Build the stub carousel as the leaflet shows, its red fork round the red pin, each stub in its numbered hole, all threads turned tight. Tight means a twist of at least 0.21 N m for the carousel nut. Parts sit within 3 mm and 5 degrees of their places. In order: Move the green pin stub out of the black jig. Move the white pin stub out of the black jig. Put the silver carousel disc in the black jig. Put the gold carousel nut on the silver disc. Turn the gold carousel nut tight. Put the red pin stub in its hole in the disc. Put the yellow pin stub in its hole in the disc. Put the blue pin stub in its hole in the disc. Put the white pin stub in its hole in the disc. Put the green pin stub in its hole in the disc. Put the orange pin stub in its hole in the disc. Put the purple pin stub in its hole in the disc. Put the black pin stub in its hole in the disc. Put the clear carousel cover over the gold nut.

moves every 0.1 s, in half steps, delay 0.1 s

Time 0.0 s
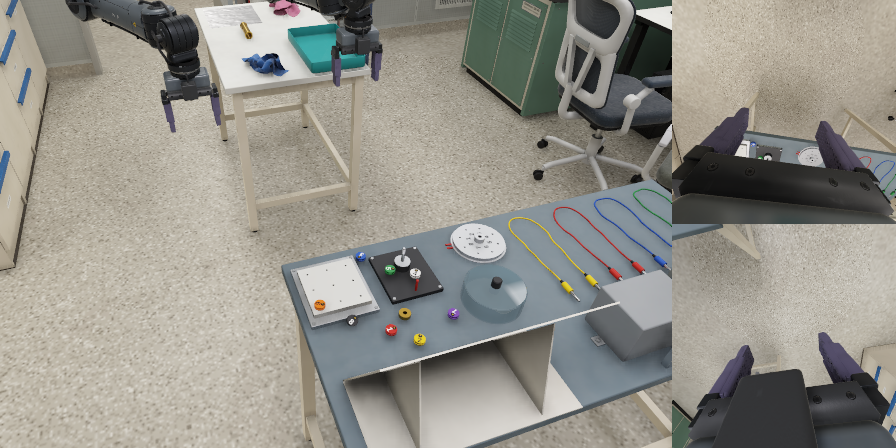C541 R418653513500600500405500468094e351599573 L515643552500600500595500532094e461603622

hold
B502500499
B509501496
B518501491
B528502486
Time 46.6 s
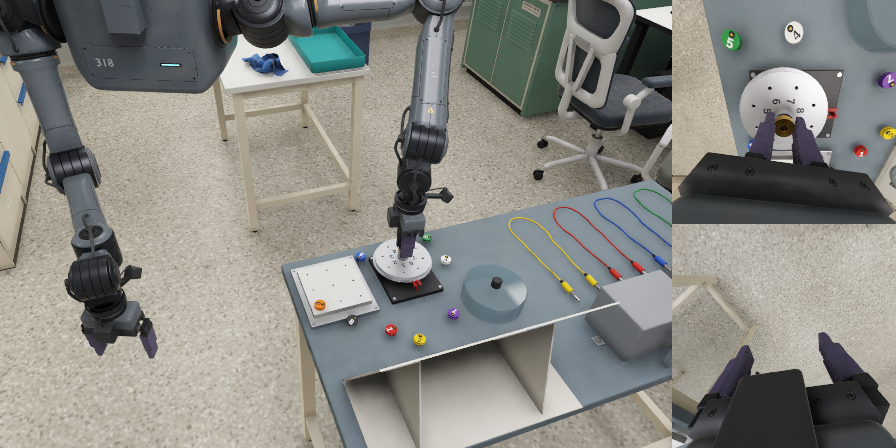C541 R396716398500600500400500507094e356662479 L542706461501600500503500400027e550575504

L498500499500608500500
L498500499500608500500e500500500
L498500499500606500500
L498500499501606498500
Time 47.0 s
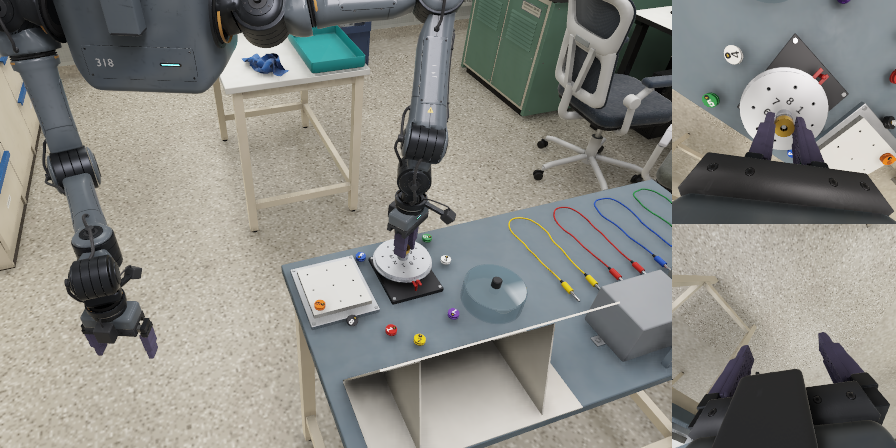C541 R396716398500600500400500507094e356662479 L542706461500600500428500430027e550575503

L500500500501608498500
L500500500500608500500
L500500500500608500500
L500500500501608498500e500502500
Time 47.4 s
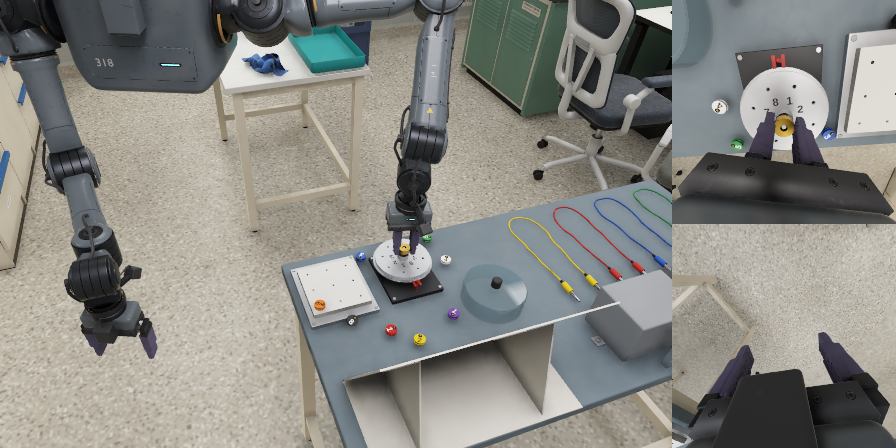C541 R396716398500600500400500507094e356662479 L542706461500600499400500505027e550574502

L500500500501608498500
L500500500500608500500
L500500500500608500500
L500500500501608498500
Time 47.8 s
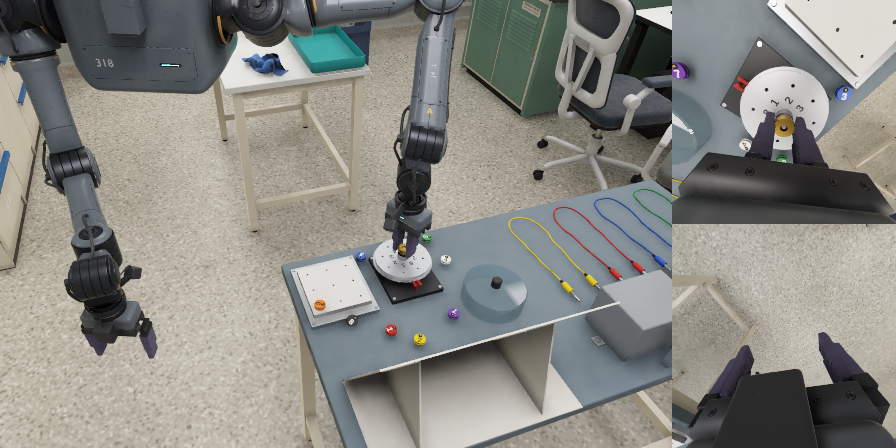C541 R396716398500600500400500507094e356662479 L542706461500600500429501570027e550573502

L500500500501600498510
L500500500500560500500
L500500500500520500500
hold
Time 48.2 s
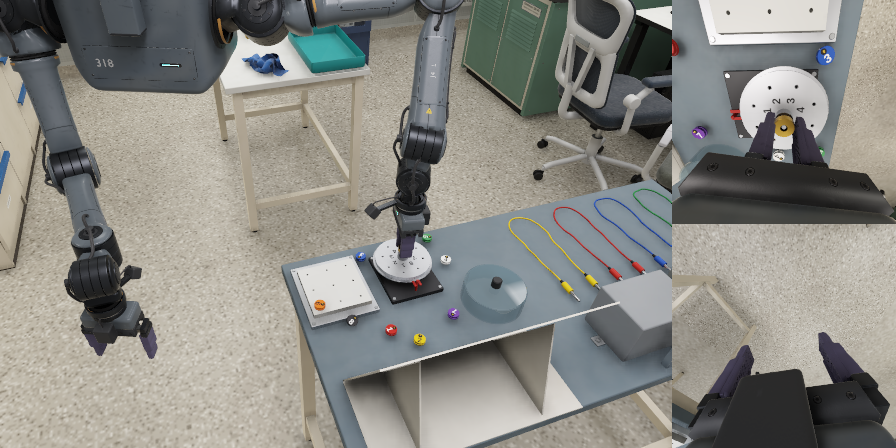C541 R396716398500600500400500507094e356662479 L542706461501600500489500599027e550573500

hold
hold
hold
hold
L500500500500454500500
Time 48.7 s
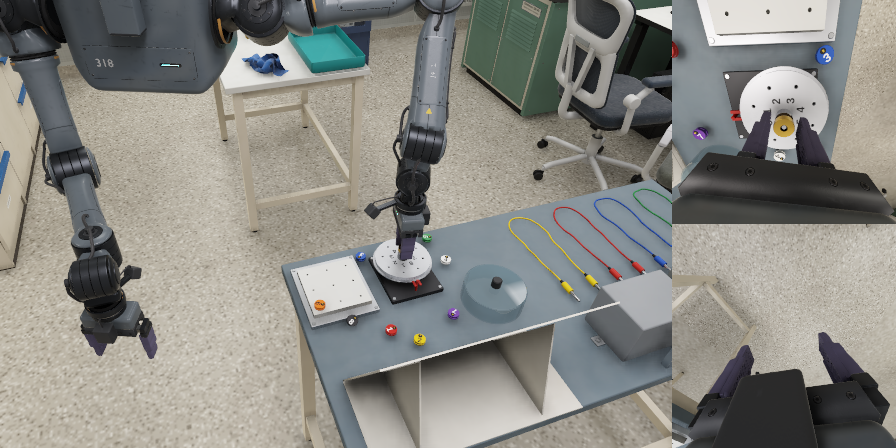C541 R396716398500600500400500507094e356662479 L542706461501600500490500599037e550573500

L500500500500408500500e501506508
L500500500499394502500
L500500500499394502500
L502500501500394500500
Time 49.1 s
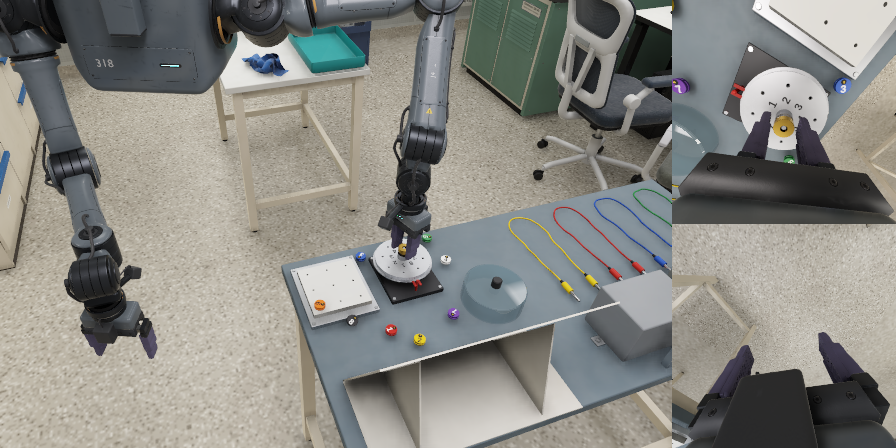C541 R396716398500600500400500507094e356662479 L542706461500600500431500573037e550573501

L500500500500392500500
L498500499500392500500
L500500500500394500500e501506508
L500500500500394500500
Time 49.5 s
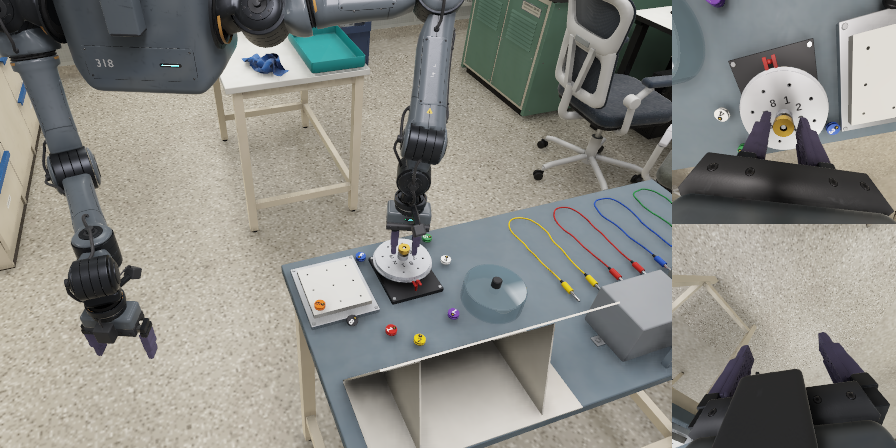C541 R396716398500600500400500507094e356662479 L542706461500600500400500499037e550574502

L500500500500392500500
L500500500500392500500
L500500500498392499500
L500500500498394499500
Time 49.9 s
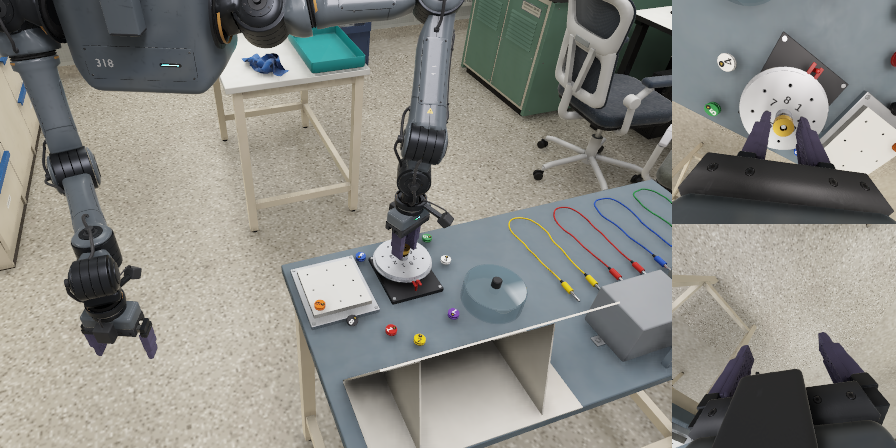C541 R396716398500600500400500507094e356662479 L542706461500600500433500426037e550575503

L500500500500394500500e501506508
L500500500500392500500
L500500497500392500500
L500500500499392502500
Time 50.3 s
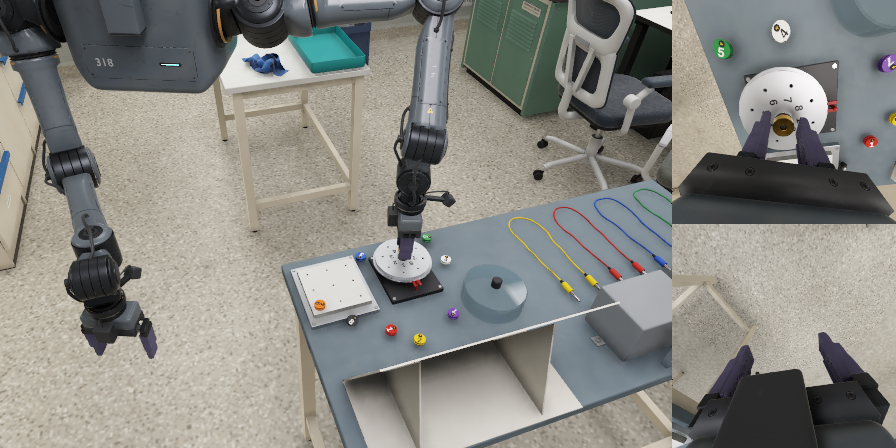C541 R396716398500600500400500507094e356662479 L542706461501600500509500400037e550576504

L500500500499394502500
L500500503500394500500
L500500500500392500500e500508506
L500500500500392500500
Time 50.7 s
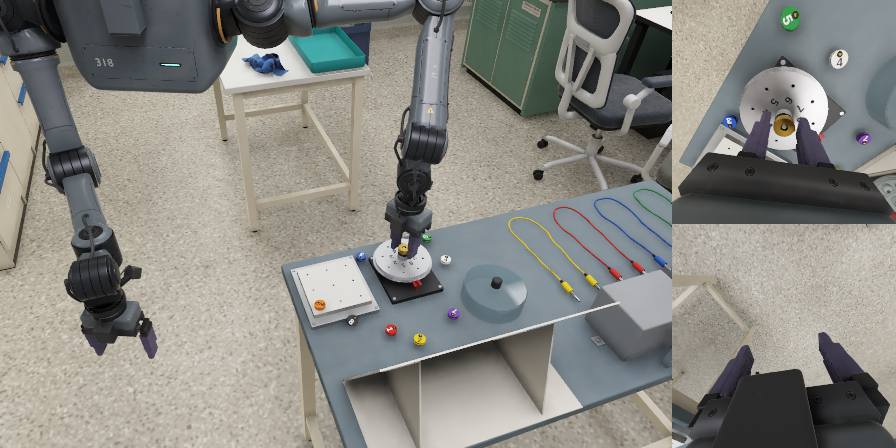C541 R396716398500600500400500507094e356662479 L542706461501600500579500439037e550576505

L500500500500394500500
L500500500500394500500
L500500500500392500500e499506510
L500500500499392502500
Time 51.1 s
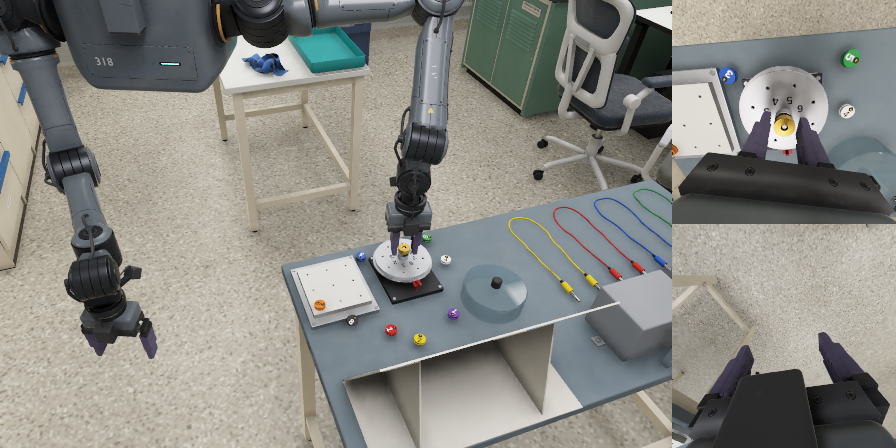C541 R396716398500600500400500507094e356661479 L542706461501600500599499517037e550577506

L500500500499394502500
L500500500500394500500
L498500499500400500500
L498500499500438500500
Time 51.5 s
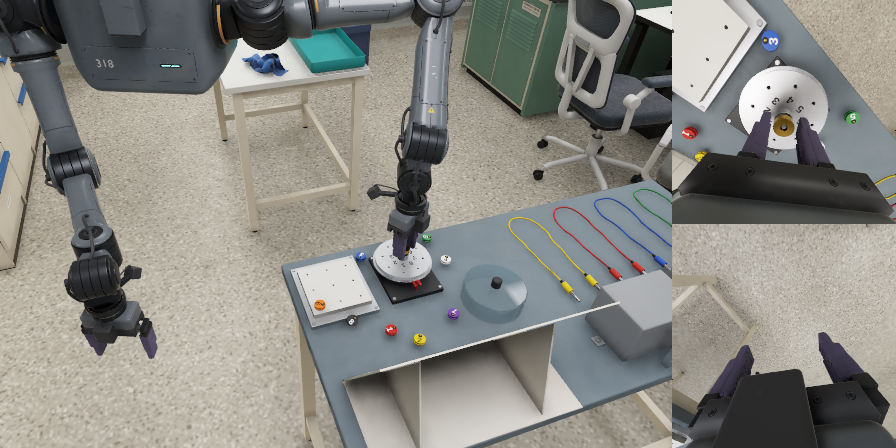C541 R396716398500600500400500507094e356662479 L542706461500600500555500583037e550578507

L500500500500478500500
hold
L500500500500502500463
hold
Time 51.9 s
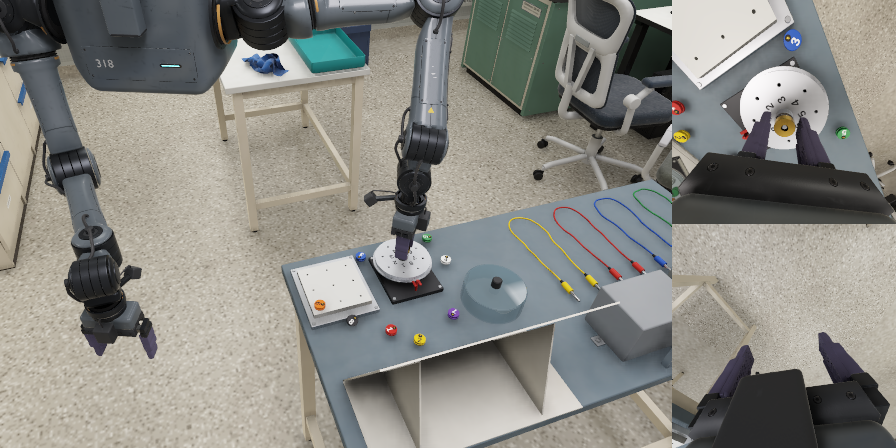C541 R396716398500600500400500507094e356662479 L542706461500600500539500592037e550578507

hold
hold
hold
hold
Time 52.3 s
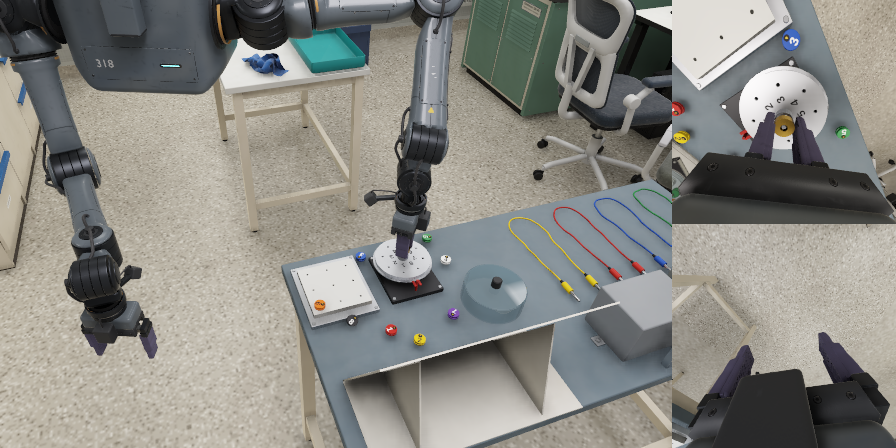C541 R396716398500600500400500507094e356662479 L542706461500600500540500592027e550578507

L500500500500506500500
L500500500500546500500
L498500499500586500500e500500503
L498500499500604500500
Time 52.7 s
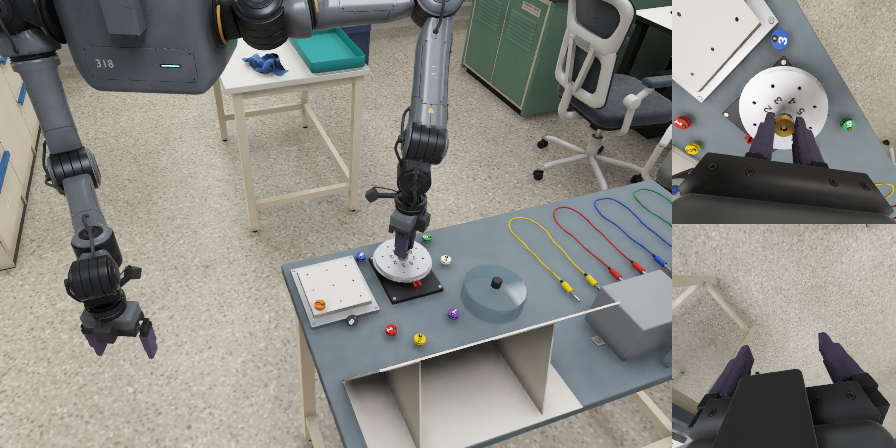C541 R396716398500600500400500507094e356662479 L542706461501600500561500579027e550578507

L498500499500608500500
L498500499500608500500
L498500499500608500500
L498500499500608500500
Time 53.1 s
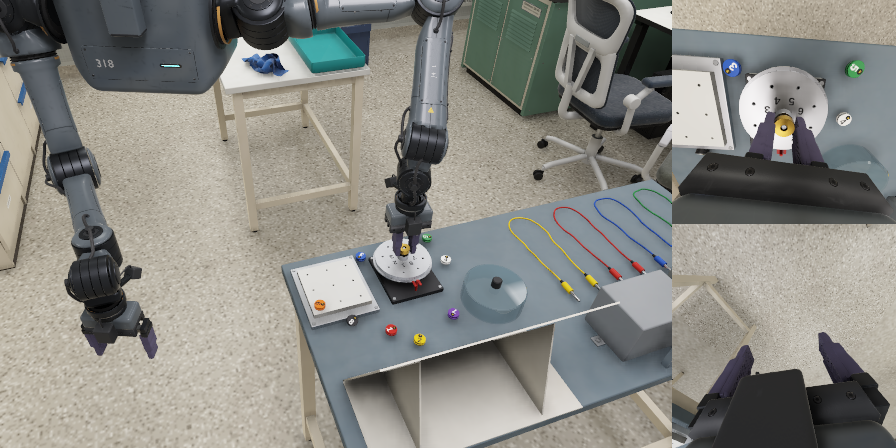C541 R396716398500600500400500507094e356662479 L542706461500600500600500510027e550577506

L498500499500606500500
L498500499501608498500e501502496
L498500499501608498500
L498500499500608500500
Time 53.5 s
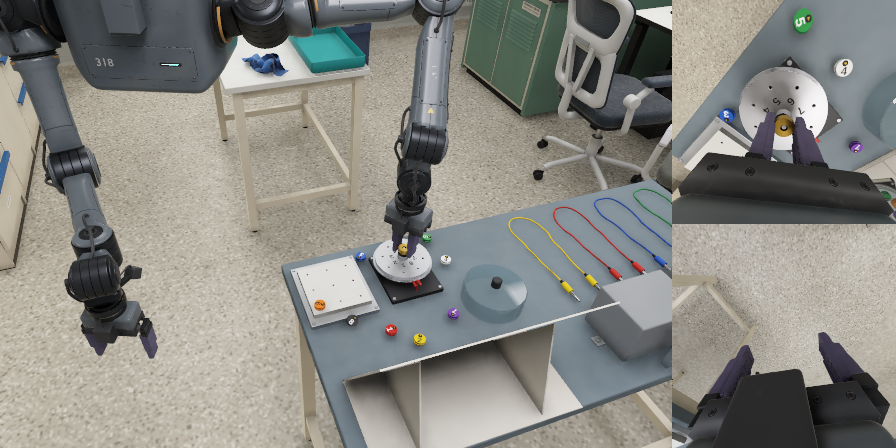C541 R396716398500600500400500507094e356662479 L542706461501600500574500433027e550576505

L498500499500608500500
L498500499500608500500
L498500499500608500500
L498500499500608500500e500502497
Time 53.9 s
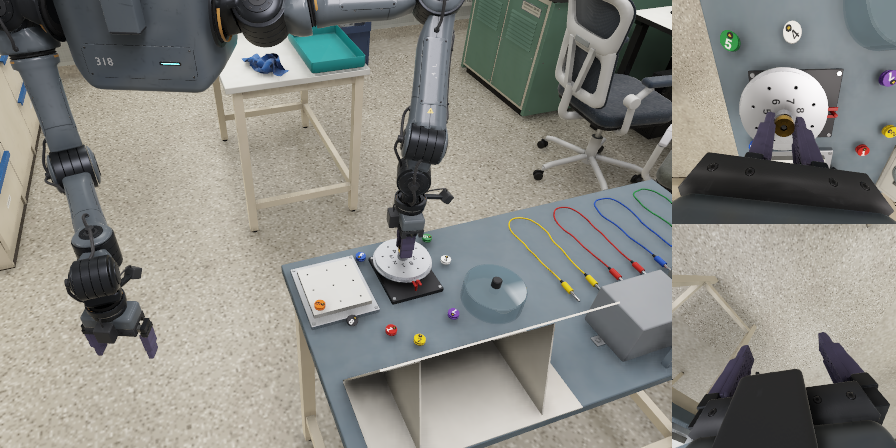C541 R396716398500600500400500507094e356661479 L542706461501600500501500400027e550575504

L498500499502608501500
L498500499500606500500
L498500499500606500500
L498500499501608498500
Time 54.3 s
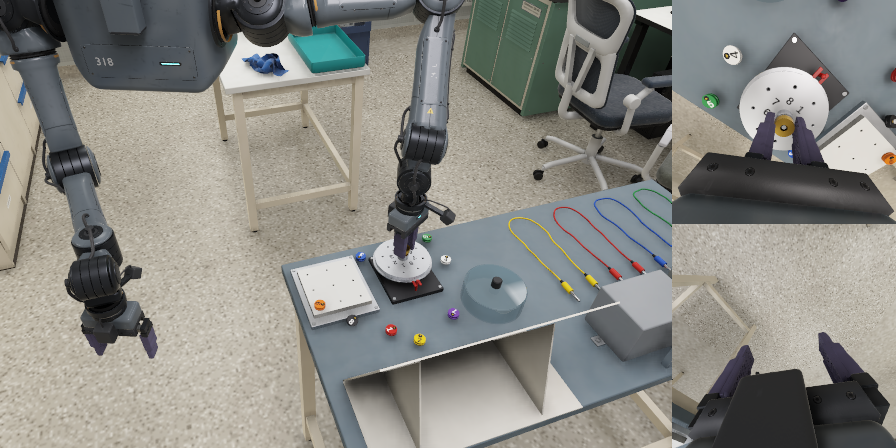C541 R396716398500600500400500507094e356661479 L542706461500600500435500424027e550575503

L498500499500608500500e500500500
L498500499500608500500
L498500499500608500500
L498500499500608500500
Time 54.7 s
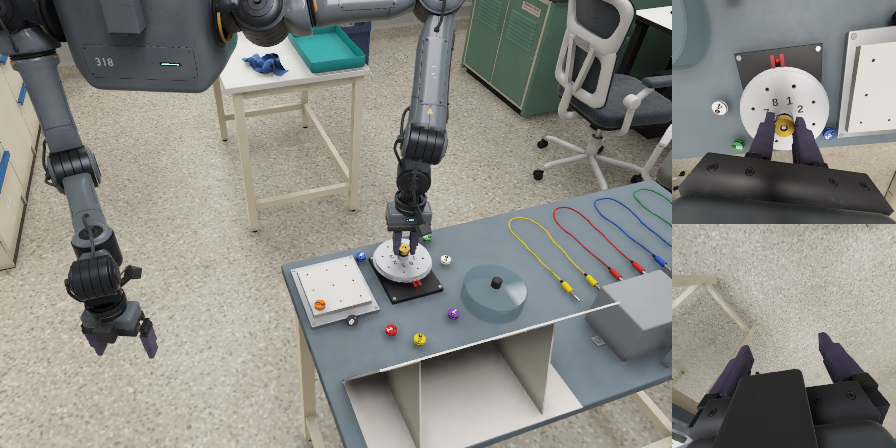C541 R396716398500600500400500507094e356662479 L542706461500600500400501507027e550574502

L498500499500608500500
L498500499501608498500
L498500499501608498500e500502500
L498500499500608500500
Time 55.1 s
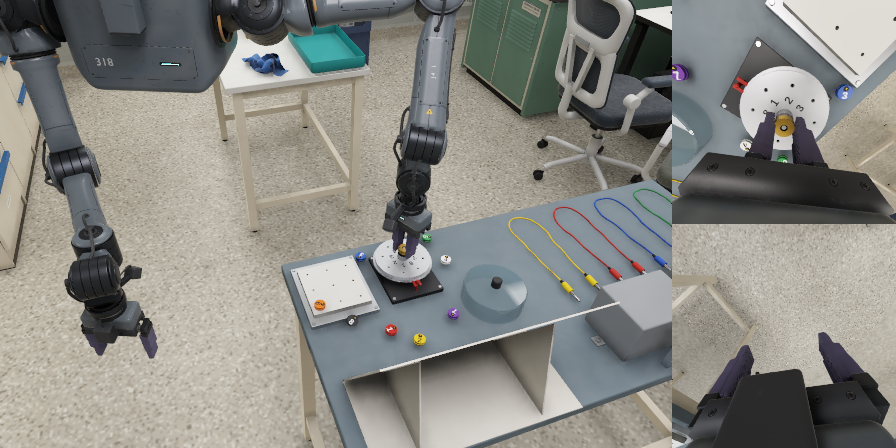C541 R396716398500600500400500507094e356662479 L542706461501600500438501579027e550573501

L498500499500600500510
L498500499502560501500
L498500499502520501500
hold
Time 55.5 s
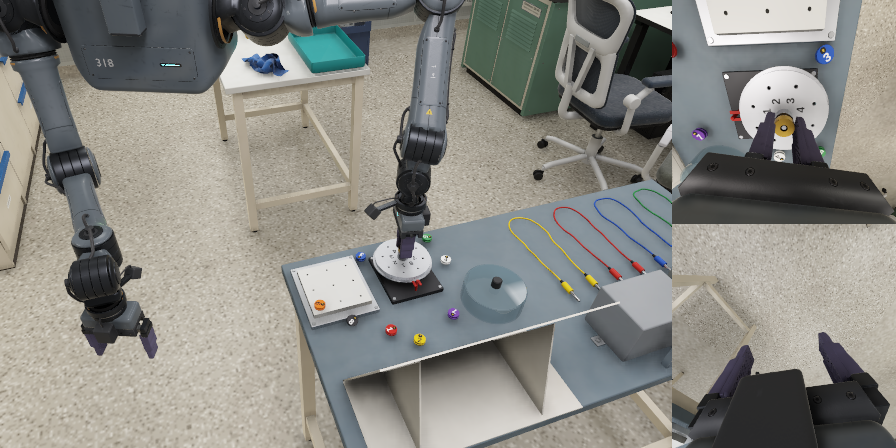C541 R396716398500600500400500507094e356662479 L542706461501600500491500600027e550573500

hold
hold
L502500501
hold
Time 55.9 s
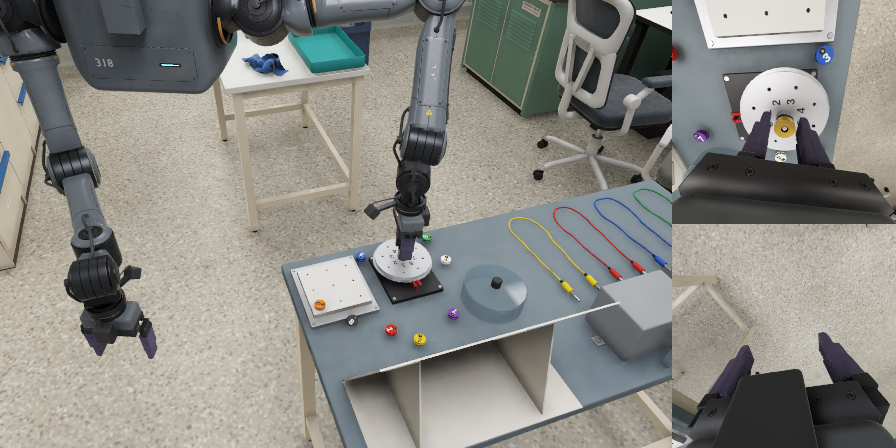C541 R396716398500600500400500507094e356662479 L542706461500600500492500600037e550573500

hold
L502500501498454499500
L502500501498408499500
L502500501500394500500
L500500500499392502500
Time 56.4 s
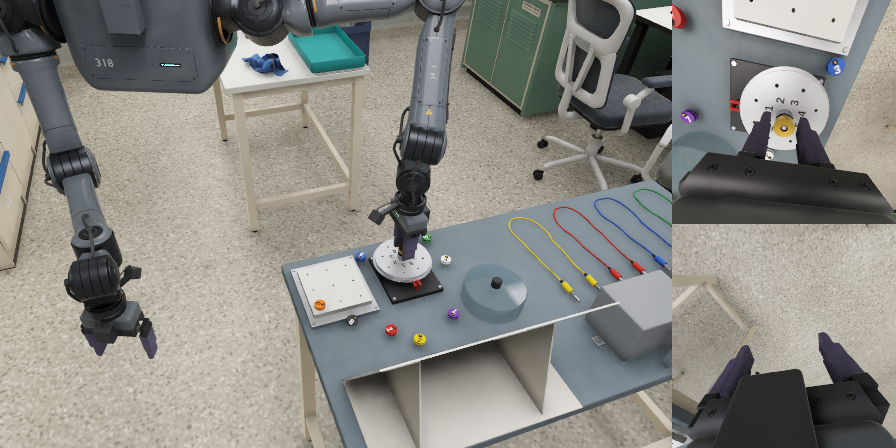C541 R396716398500600500400500507094e356662479 L542706461501600500458501591037e550573501

L500500500499392502500e501504508
L502500501500392500500
L500500500500392500500
L500500500500394500500
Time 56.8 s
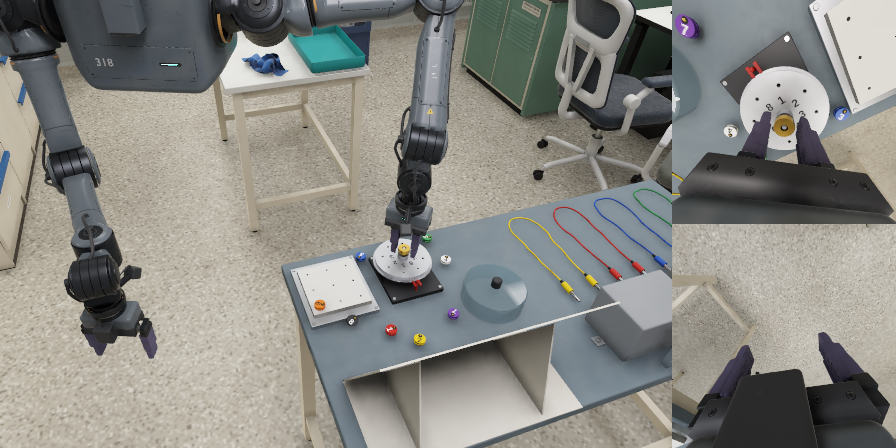C541 R396716398500600500400500507094e356662479 L542706461500600500405500530037e550574502

L500500500500394500500
L502500501500392500500e501506508
L500500500500392500500
L500500500498392499500
